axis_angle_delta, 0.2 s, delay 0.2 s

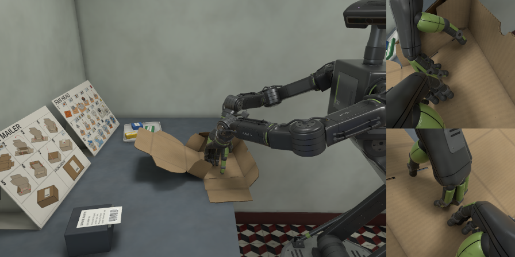R 541 -72 28, -18 1 -98, 85 51 -15, 70, tips 15 8 125, 21 86 126, 4 100 126, -13 87 122, -28 89 109. L 562 38 22, 7 12 -99, -29 95 10, 67, tips 15 -4 125, 21 -85 125, 4 -89 126, -12 -90 121, -27 -92 108. Base. Camera 610 1115 605, 5 -93 -36, -100 -4 -2

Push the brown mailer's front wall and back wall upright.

right position: -3.4 -0.7 5.4; rotation: 0.04 0.00 1.00 5.6; gripper: 8.3; thumb: 0.0 -0.9 0.0; index: 0.0 0.8 0.0; middle: 0.1 -0.2 0.0; ring: 0.0 0.9 0.0; little: 0.0 0.7 -0.3
left position: -0.1 0.6 -1.9; rotation: 0.94 0.31 0.09 2.9; gripper: 7.5; thumb: 0.0 0.1 0.0; index: 0.1 -1.6 -0.1; ring: 0.0 0.1 0.0; little: 0.0 0.0 0.0
base: 0.0 0.0 0.0
